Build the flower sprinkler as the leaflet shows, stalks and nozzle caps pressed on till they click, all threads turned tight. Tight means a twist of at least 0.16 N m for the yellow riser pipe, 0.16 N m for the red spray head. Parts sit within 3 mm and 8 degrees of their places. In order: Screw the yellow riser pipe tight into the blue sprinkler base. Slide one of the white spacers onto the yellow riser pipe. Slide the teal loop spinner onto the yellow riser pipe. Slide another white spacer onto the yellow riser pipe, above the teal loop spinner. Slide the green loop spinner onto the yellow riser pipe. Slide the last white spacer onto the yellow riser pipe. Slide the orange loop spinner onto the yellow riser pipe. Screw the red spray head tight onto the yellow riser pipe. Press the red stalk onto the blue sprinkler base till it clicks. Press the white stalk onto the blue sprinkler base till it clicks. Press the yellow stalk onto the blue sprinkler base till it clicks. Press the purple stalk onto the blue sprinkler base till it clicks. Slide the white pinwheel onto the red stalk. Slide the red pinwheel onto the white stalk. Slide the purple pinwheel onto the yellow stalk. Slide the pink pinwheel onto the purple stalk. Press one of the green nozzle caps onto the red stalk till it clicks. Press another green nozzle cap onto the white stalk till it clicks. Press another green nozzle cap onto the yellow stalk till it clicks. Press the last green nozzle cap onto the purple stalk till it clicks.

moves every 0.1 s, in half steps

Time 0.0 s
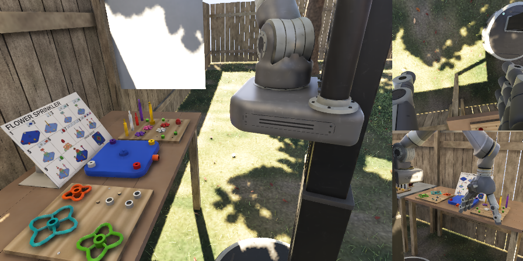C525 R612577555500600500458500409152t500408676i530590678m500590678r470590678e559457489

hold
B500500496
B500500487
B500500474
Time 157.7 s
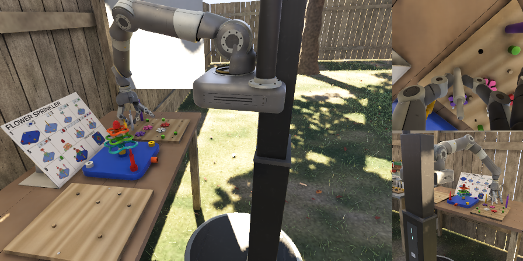C525 R406626554500600500582500557010t500482675i530615665m500516677r470619662e444493488

Rt500526487i500494504r500492506
R500498500i500496502r500492506
R501486498r500492506
R501468498i500502499r500492505
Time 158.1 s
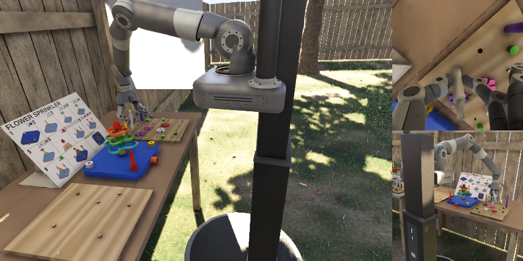C525 R406624554500600500582500557010t500483675i530604673m500516677r470610668e444492488

R500438500r500492505
R500414500e511448476
R500400500r500494503
R499400498
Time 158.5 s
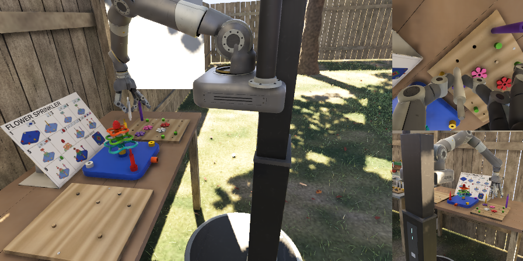C525 R406604554499600500582500557010t500483675i530608671m500516677r470602673e446481483

R498418491499496498500r500496502
R496444478499492498500r500495502
R486464446500482500500
R479472417500472500500
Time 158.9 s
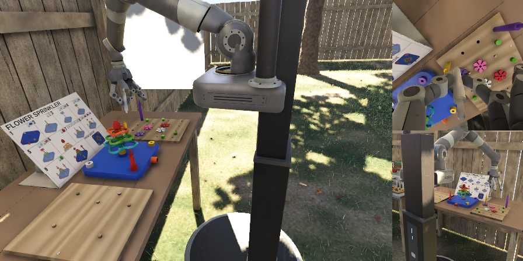C525 R404593545499600500576500565010t500483675i530608670m500516677r470596675e450471477

R476480398501464498500r500498501
R474488391501462498500
R473494387501462498500
R473498387501462498500
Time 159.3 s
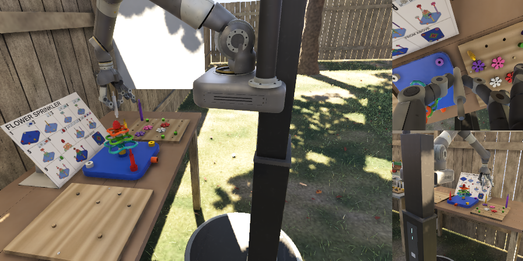C525 R398590521500600501554499584010t500483675i530608670m500516677r470595676e453464464

R473502387501462498500
R475506387501460498500
R473510387500460500500
R473514387500462500500
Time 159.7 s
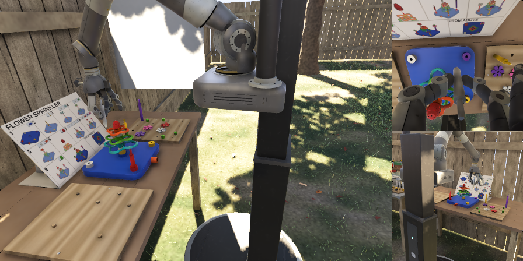C525 R392592496500600502526498597010t500483675i530608670m500516677r470595676e455461452

R475520389500464500500
R475528389500462500500
R475536394500464500500
R474544397500466500500
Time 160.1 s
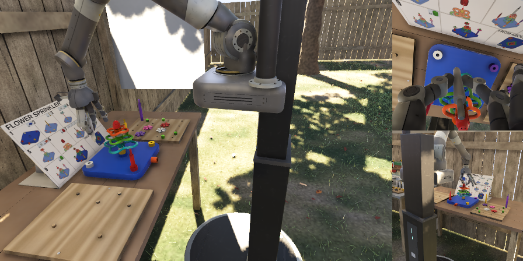C525 R387599471500600503497497600010t500483675i530608670m500516677r470595676e455463442

R478556413500470500500
R487562436500478500500
R493552465499488502500
R497534487499496502500
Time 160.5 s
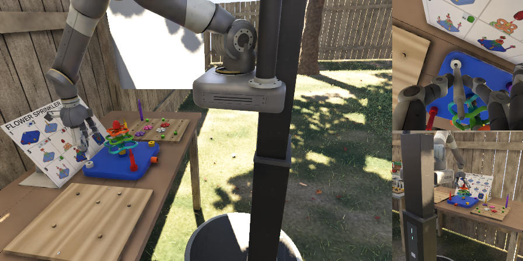C525 R384611459500600503483497599010t500483675i530608670m500516677r470595676e451472436

R500516500
hold
R500500500
hold
hold
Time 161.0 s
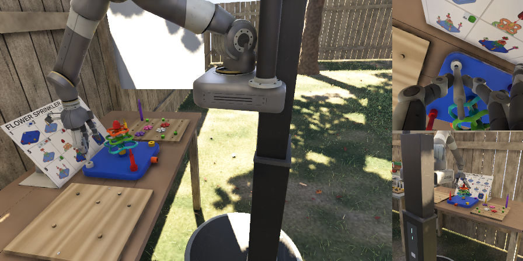C525 R384612459499600503483497599010t500483675i530608670m500516677r470595676e450473436

R499500498502500501500
R499502498504500501500
R499506498
R500506500502500501500
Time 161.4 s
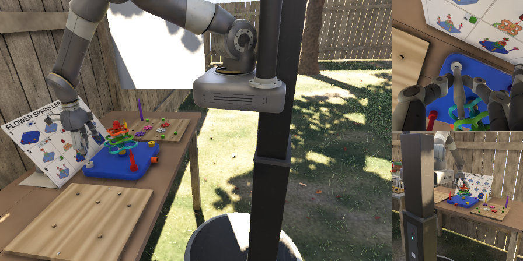C525 R383613459499600505483495598010t500483675i530608670m500516677r470595676e450474434

R500508500
R502510501
R502510501
R499510502
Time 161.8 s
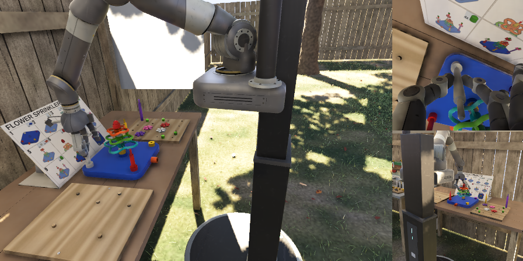C525 R383615459499600505483495598010t500483675i530608670m500516677r470595676e450475434

R500512500
R500512500
R500510500
R500510500
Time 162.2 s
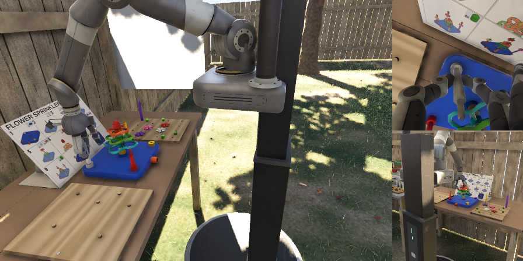C525 R383617459499600505483494598010t500483675i530608670m500516677r470595676e449477434

R500510500
R501514498
R502520499
R502522501
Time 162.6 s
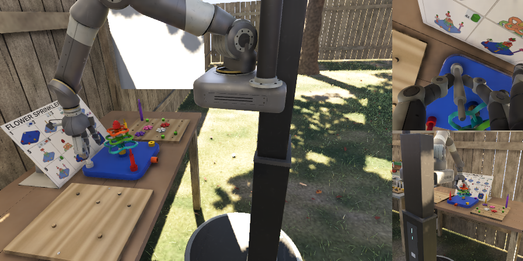C525 R383618459498600505483494598010t500483674i530608670m500516677r470595676e449477434

R500526500
R498502501500500500500
hold
hold
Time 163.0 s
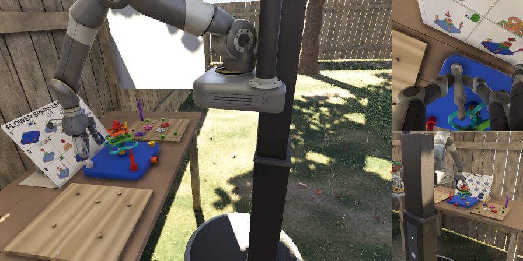C525 R383618459498600505484494598010t500483675i530608670m500516677r470595676e449477434

hold
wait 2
R500500500
R500496500
hold
